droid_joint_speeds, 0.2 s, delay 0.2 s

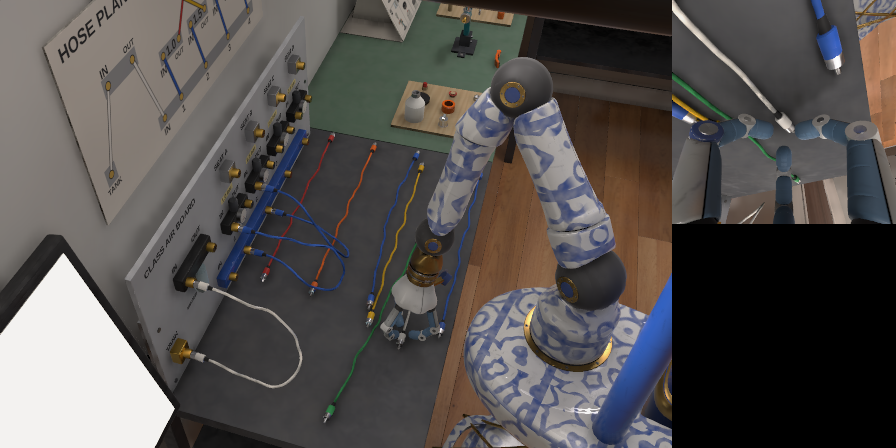R joints 28 35 32 142 -19 3 -113, 357 80 827, 7 28 -96, -66 73 17, 27, tips 0 -21 133, 18 11 133, -18 10 133. Torso joints 552. Base. Camera 30 853 2029, 37 -58 -72, -85 -52 -1

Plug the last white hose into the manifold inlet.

[-0.04, 0.08, -0.06, -0.04, -0.04, -0.03, -0.03, 0.81, 0.000, 0.000, 0.000, 0.000, 0.000, 0.000, 0.000, 0.000, 0.000, 0.000, 0.000, 0.000, 0.00]
